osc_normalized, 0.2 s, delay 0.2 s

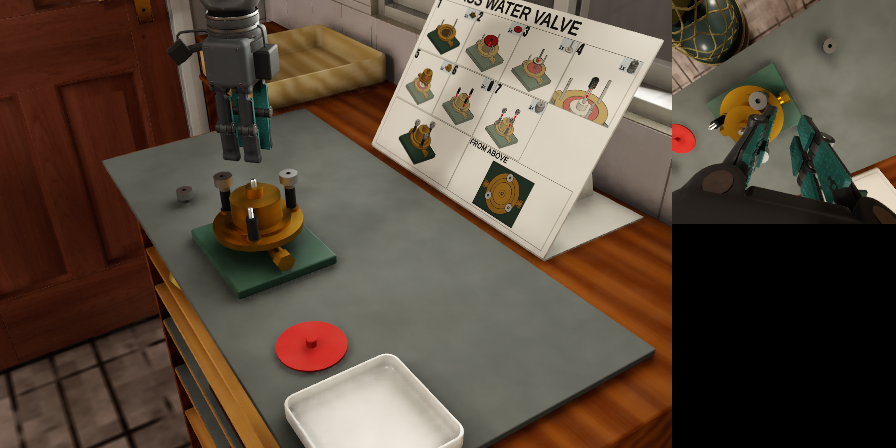R 727 43 1026, 0 1 -100, 91 42 1, 30. Camera 196 -589 1405, 63 57 -53, 65 -76 -5

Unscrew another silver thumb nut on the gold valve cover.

[0.014, -0.120, -0.015, -0.002, -0.008, -0.646, 0.47]
